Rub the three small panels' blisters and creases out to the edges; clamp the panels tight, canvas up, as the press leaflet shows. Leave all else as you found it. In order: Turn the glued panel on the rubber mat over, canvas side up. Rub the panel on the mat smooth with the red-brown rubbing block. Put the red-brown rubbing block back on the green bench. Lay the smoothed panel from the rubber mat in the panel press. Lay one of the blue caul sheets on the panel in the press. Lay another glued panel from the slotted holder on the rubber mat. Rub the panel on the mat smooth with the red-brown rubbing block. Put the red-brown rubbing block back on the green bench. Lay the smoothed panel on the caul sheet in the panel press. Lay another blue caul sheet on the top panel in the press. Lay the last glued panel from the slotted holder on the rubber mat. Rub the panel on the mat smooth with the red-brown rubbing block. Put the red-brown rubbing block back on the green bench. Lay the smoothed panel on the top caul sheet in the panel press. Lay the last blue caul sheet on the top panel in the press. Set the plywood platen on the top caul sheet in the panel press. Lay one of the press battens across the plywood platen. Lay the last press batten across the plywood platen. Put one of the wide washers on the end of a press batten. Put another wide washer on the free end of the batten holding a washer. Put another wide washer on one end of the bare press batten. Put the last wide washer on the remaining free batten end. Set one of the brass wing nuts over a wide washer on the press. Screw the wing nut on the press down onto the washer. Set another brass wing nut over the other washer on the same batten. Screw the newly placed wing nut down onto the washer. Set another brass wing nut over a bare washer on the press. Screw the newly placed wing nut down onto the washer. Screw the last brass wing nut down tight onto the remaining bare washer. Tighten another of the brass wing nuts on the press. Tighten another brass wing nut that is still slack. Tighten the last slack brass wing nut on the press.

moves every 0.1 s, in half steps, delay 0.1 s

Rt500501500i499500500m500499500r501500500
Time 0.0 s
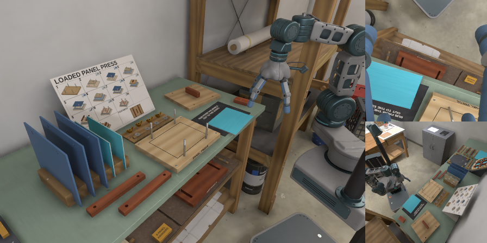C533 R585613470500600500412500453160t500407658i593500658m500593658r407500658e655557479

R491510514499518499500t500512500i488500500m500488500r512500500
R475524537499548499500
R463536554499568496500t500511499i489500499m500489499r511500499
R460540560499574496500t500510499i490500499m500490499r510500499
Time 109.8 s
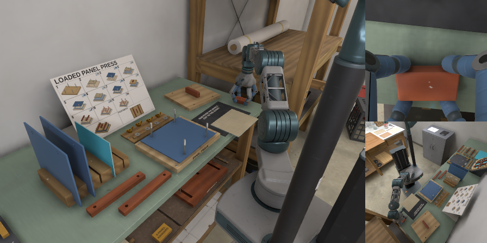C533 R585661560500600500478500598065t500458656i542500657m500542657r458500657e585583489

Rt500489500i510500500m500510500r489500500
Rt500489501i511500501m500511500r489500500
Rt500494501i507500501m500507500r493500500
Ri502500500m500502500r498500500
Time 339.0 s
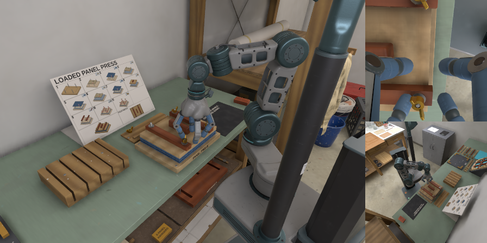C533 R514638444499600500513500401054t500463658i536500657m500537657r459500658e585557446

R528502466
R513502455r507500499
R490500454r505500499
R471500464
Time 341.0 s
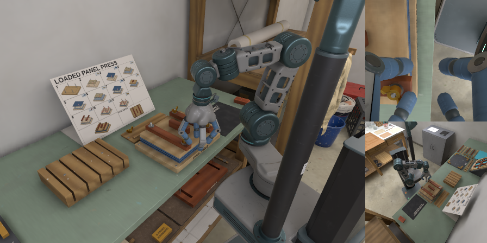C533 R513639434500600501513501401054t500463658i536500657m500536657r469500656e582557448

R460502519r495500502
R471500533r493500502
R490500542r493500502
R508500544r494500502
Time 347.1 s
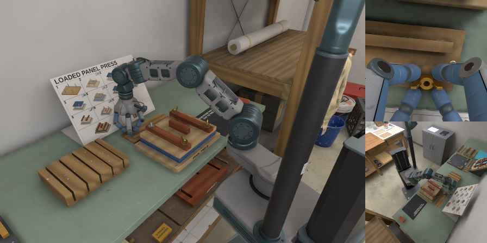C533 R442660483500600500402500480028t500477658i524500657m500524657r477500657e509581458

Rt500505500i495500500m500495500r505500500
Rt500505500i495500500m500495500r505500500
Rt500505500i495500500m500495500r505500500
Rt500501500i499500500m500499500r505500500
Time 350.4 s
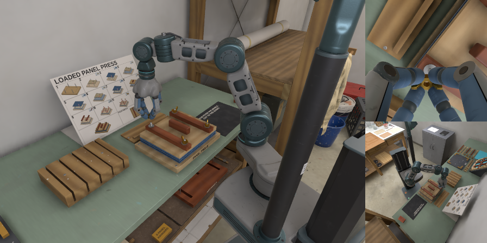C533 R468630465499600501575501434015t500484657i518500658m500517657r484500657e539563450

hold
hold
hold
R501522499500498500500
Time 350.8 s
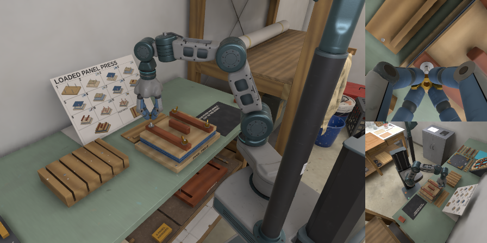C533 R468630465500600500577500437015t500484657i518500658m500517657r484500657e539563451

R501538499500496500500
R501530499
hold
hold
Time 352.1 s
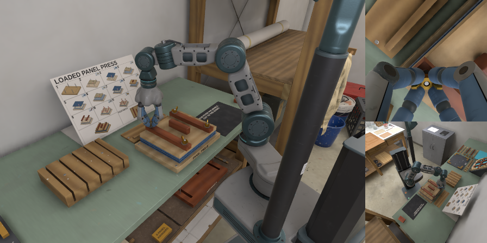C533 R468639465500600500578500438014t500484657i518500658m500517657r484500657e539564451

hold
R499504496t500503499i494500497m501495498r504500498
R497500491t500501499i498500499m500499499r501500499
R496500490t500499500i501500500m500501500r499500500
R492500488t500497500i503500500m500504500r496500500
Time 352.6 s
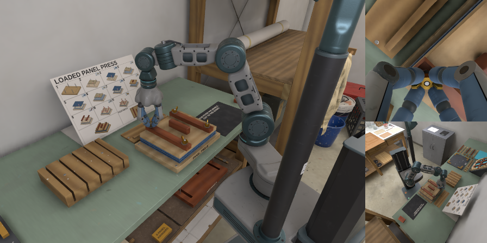C533 R468639465500600500578500438016t500483657i519500658m500518657r484500657e539564451

R492498488t500494500i504500499m500506500r494500500
R492498488t500483499i516500498m500517500r482500500
R492498488t500479499i517500498m500516501r483500501
R493498490i516500498m500512500
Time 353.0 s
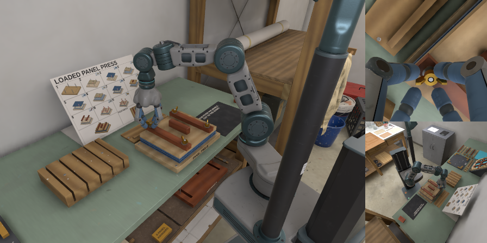C533 R467638463500600500578500438037t500471657i530500658m500528657r474500657e538564450

R496498493t500495500i506500500
R497500491t500502501i499500501r497500500
R506500480i496500501m500501500
R514500468
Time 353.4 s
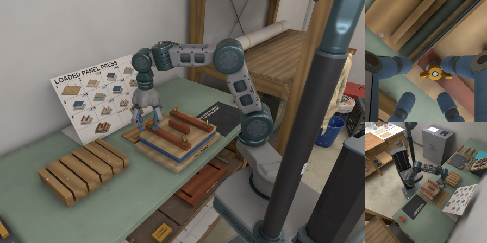C533 R466638461500600500578500438055t500462657i539500657m500536657r464500658e537564450

R507500458t500501500i497500500
R489500456i496500499
R467502468i495500499
R457500486i494500499
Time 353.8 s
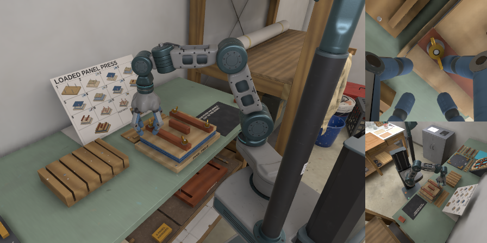C533 R465638452500600500578500438054t500463658i540500658m500536657r463500658e536564447

R456500506i493500499
R461500523i493500498e463522510
R478502537
R494502547
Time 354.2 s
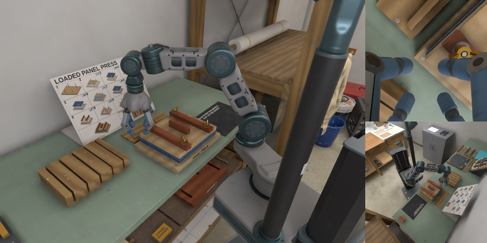C533 R457638456500600500578500438054t500463658i532500656m500536657r463500658e529567448

R516502543i501500500
R531500534i504500501
R543500517i506500502
R547502497i507500503
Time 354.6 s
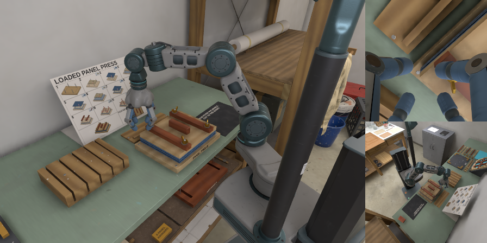C533 R462638463499600500578501438054t500463658i529500655m500536657r463500658e533566450

R542502474499500499500i509500503
R531504457i508500503
R504502452i504500501
R487500454
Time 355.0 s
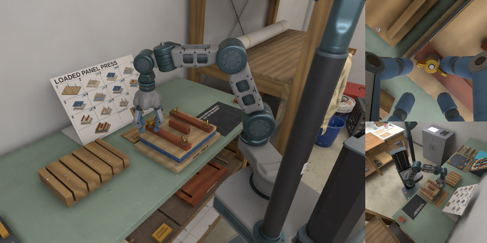C533 R468639458500600500578500438054t500463658i540500659m500536657r463500658e539564449

R469500466i498500499
R458502484i495500499
R456502506i493500499
R461500523i492500498
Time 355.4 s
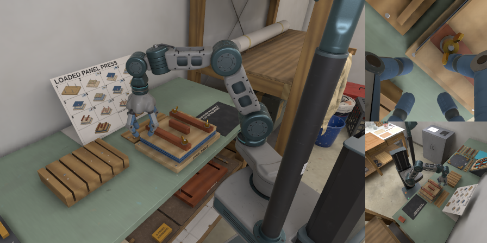C533 R460639452501600500578499438054t500463658i542500659m500536657r463500658e532566447

R475500537i492500498
R493502545
R516502543
R533500535
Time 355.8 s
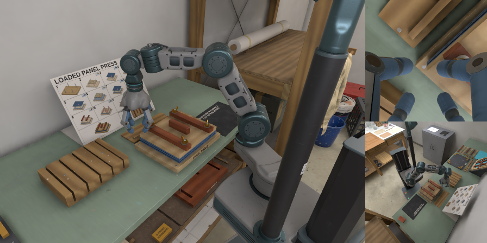C533 R458639460500600500578500438054t500463658i531500656m500536657r463500658e529567450

R543500517i504500501
R547502497i506500502
R542502474i508500502
R530502456i506500502
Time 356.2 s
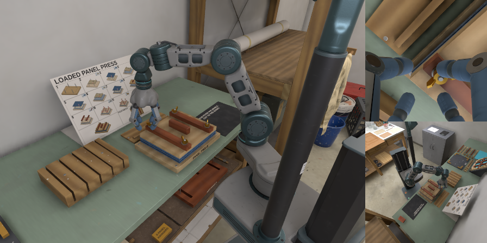C533 R466639462500600500578500438054t500463658i535500657m500536657r463500658e535565451

R507500452i503500501
R489500456
R469500466i498500500
R455502482i495500499
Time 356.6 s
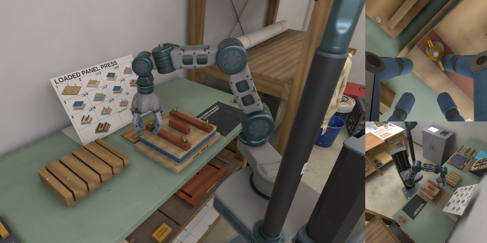C533 R465639452500600500578500438054t500463658i543500659m500536657r463500658e536564447

R455502504i493500498
R462500524i492500498
R476500539
R494502547i497500499
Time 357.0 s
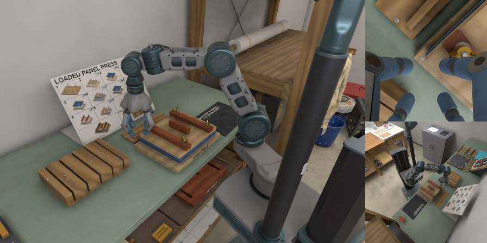C533 R457639456500600500578499438054t500463658i534500657m500536657r463500658e529567448

R516502543
R531502534i502500501
R542502516i504500502
R547502497i506500502
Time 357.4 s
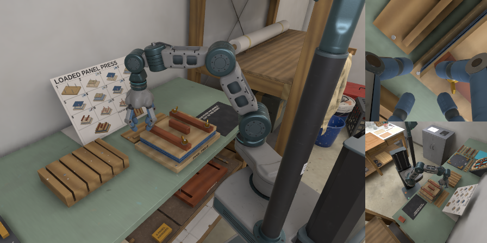C533 R461639462500600500578500438054t500463658i530500655m500536657r463500658e531567450

R543500476i508500502
R533502456i506500502
R507500449i503500501
R486500456
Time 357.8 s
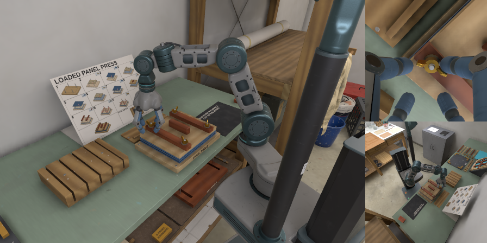C533 R468639457500600500578500438054t500463658i540500658m500536657r463500658e538564449

R470500468i497500499
R458500484i495500499e462518497
R459500506i493500498
R465502522i492500498
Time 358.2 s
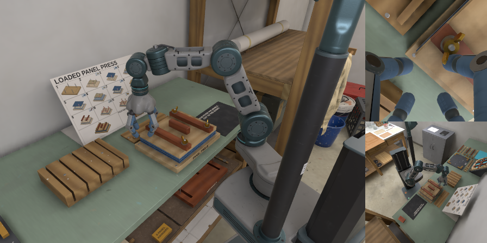C533 R462639452500600500578500438054t500463658i542500659m500536657r463500658e534565447

R480502519i493500498
hold
hold
R500500503
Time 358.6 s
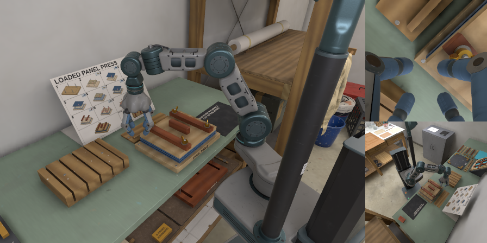C533 R458640454500600500578500438054t500463658i533500656m500536657r463500658e529567448

Ri502500501
R500484503t500506500i498500501m500495500r505500500
R503454503
R508444509500502500500t500513500i490500501m500488500r512500500
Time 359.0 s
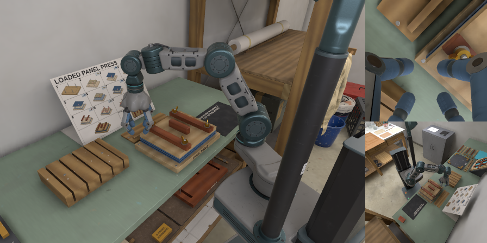C533 R458635455500600500578500438046t500468658i532500657m500533657r466500658e530566448

R517456515500504500500t500504499i495500499m500495499r505500499
R523472522500506500500t500511495i483500493m500483493r517500493
R526478525500508500500t500502499i497500499m500498499r503500499
R525480523500508500500t500510497i486500495m500486495r514500495
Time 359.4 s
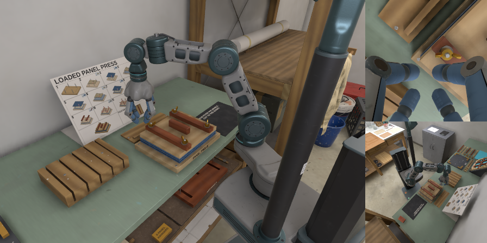C533 R462628459500600500576500435024t500478655i520500654m500520654r479500654e534564449

R523480525500508500500t500499503i503500504m500503504r497500504
R523478525500508500500t500502500i495500499m500495499r505500499
R525478523500508500500t500510495i485500492m500485492r516500492
R519484518t500498501i505500502m500504502r496500502
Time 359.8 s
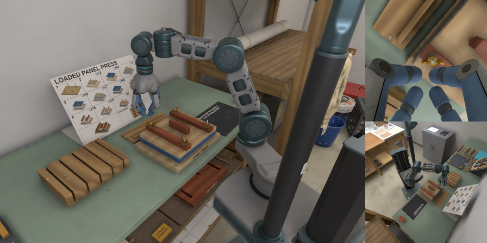C533 R467623464499600500572500430014t500482655i514500653m500515653r485500654e538563450

R511492509r492500504
hold
hold
R499528499i502500501
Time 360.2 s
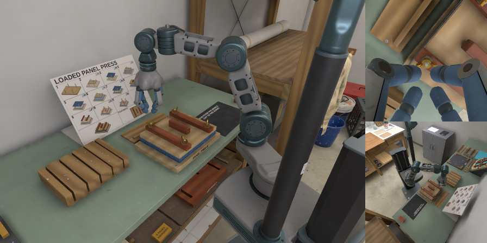C533 R469622465499600500571500430026t500478657i522500657m500522657r478500657e539563451

R497556497
R500568497
R501562499
R503548500
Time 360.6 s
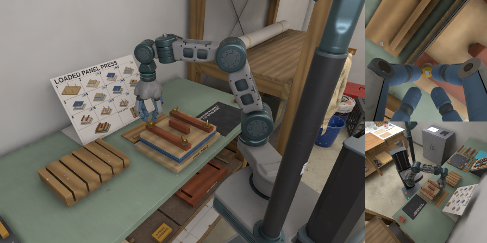C533 R468635465500600500571500430026t500477657i523500658m500523657r477500658e539564451

R501534501500508500500t500505500i495500500m500495500r505500500
R500518500500546500500
R499506499500588500500t500505500i495500500m500495500r505500500
R500500500500610500500t500505500m500495500r505500500
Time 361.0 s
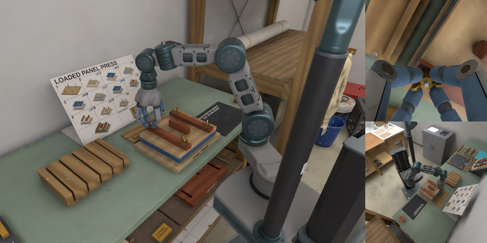C533 R468640465500600500545500411018t500482657i520500658m500519657r481500658e539564451

R500500500500614500500t500503500i499500499m500495500r501500500
R499500499500614500500t500501500i498500499m500499500r502500499e500502500
R500500497500614500500t500509495i484500492m500487493r515500492
R500500497500614500500t500518489i470500483m500474483r528500483
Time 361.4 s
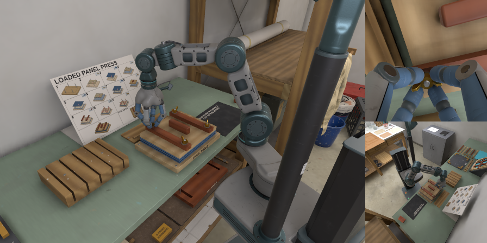C533 R469640465499600500465500406014t500483658i519500658m500516658r482500658e539564451

R499500499500614500500t500524484i463500475m500466475r536500475
R499498499500614500500r533500477
R499496499500614500500i467500477
R499496499500608500500t500522486
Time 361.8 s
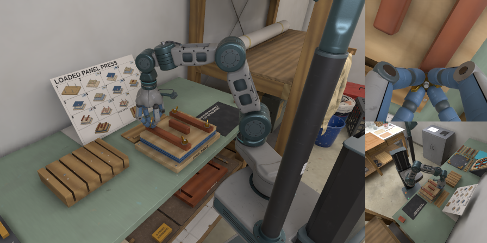C533 R469640465500600500407500462011t500485656i516500657m500515657r485500657e538563450

R499496499500598500500
R499496499499588501500
R497496497499580501500
R497496497500572500500
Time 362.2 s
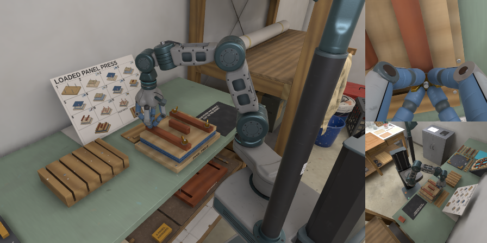C533 R469640465500600500402500520011t500485656i516500657m500515657r485500657e538562449

R497496497500566500500
R497496497501558501500
R497496497501548501500
R497496497500530500500
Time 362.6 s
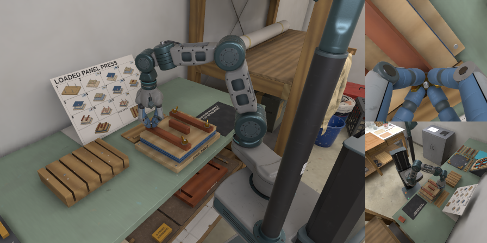C533 R469640465500600500423500564011t500485656i516500657m500515657r485500657e538561448

R497496497499514501500e503504506
hold
hold
hold
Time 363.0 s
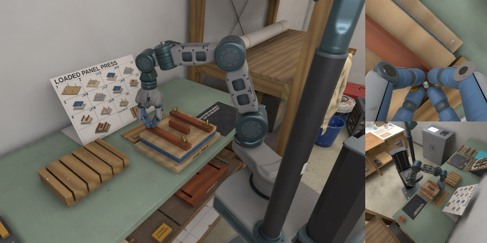C533 R469640465500600500427500569011t500485656i516500657m500515657r485500657e538562449

R497496497500512500500
R497496497500524500500
R497496497500520500500
hold
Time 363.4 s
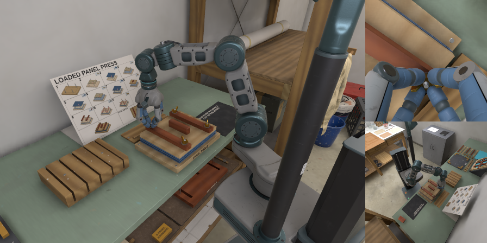C533 R469640465500600500435500576011t500485656i516500657m500515657r485500657e538562449

hold
R497496497501510501500
R497496497501520501500
R497496497499516501500
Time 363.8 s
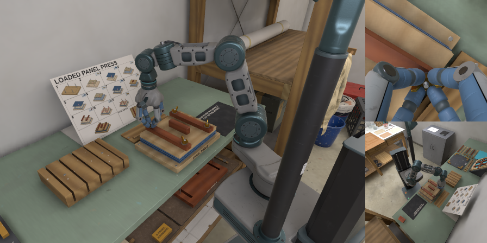C533 R469640465500600500441500581011t500485656i516500657m500515657r485500657e538562449

hold
R497496497500502500500m500466475
hold
hold
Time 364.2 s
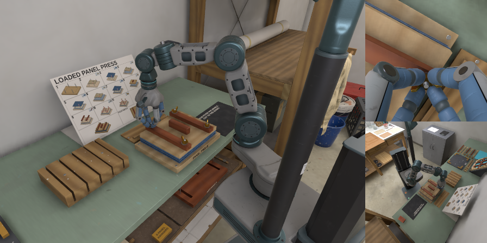C533 R469640465501600500444500583011t500485656i516500657m500515657r485500657e538562449

hold
R497496497501510501500
R497496497501520501500
R497496497499516501500
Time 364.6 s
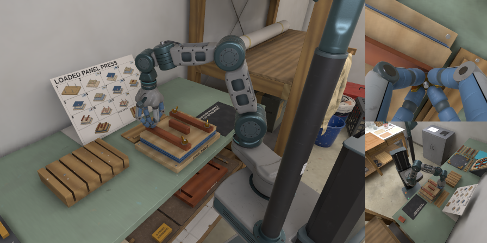C533 R469640465500600500450500586011t500485656i516500657m500515657r485500657e538561448

hold
R497496497500502500500
hold
hold
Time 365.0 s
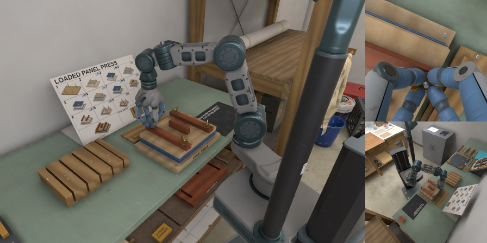C533 R469640465501600500452500588011t500485656i516500657m500515657r485500657e537561449

hold
R497496497501512501500
R497496497501520501500
R497496497499516501500
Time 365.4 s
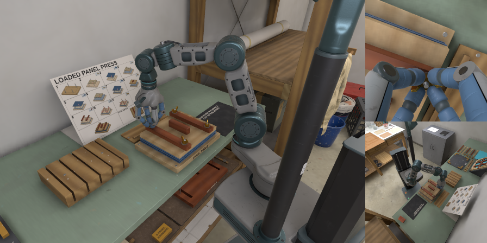C533 R469640465500600500459500591011t500485656i516500657m500515657r485500657e538561448

hold
hold
hold
R497496497501512501500
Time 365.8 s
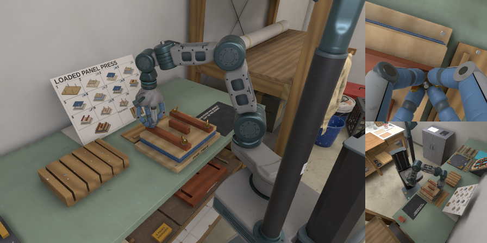C533 R469640465500600499461501592011t500485656i516500657m500515657r485500657e538561449

R497496497501520501500i468499478m500466474r532499477
R497496497500516500500
hold
hold
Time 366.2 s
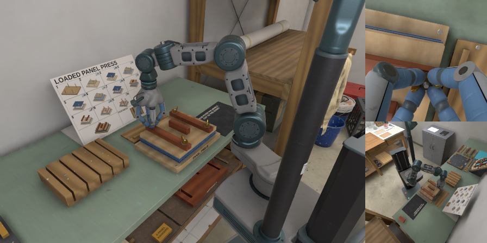C533 R469640465500600500470500595011t500485656i516500657m500515657r485500657e537561448

R497496497501512501500
R497496497501522501500
R497496497500516500500
hold
